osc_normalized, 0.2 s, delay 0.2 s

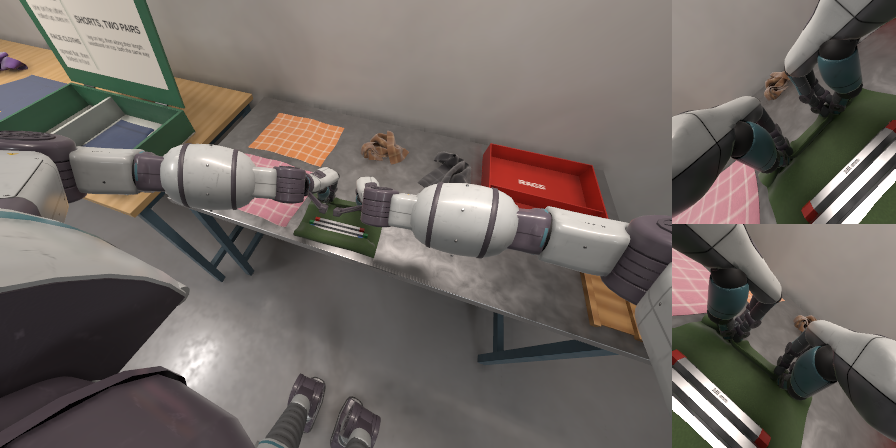R 635 142 29, 17 4 -98, 92 37 17, 0, tips 21 53 151, 34 67 154, 6 65 152. L 620 264 27, 17 1 -99, -98 14 -16, 0, tips 17 -51 153, 29 -61 154, 5 -64 155. Base. Head 24 57. Camera 156 28 670, 49 22 -84, 41 -91 0

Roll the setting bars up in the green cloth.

[0.000, 0.000, 0.000, 0.000, 0.000, 0.000, 1.00, 0.000, 0.000, 0.000, 0.000, 0.000, 0.000, 0.000, 0.000, 0.000, 0.000, 0.000, 0.000, 0.000, 0.000, 0.000, 1.00, 0.000, 0.000, 0.000, 0.000, 0.000, 0.000, 0.000, 0.000, 0.000, 0.000, 0.000, 0.000, 0.000, 0.000]
